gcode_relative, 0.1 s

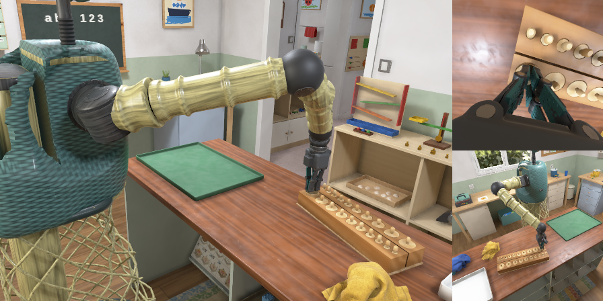R 785 -372 92, -1 0 -100, -21 -98 0, 5. Base. Camera -284 -1191 727, 57 74 -36, 80 -60 3

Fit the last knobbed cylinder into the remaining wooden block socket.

G91 G1 X0.3 Y-0.2 Z-1.7 A0.0 B0.0 C0.0 S0.0
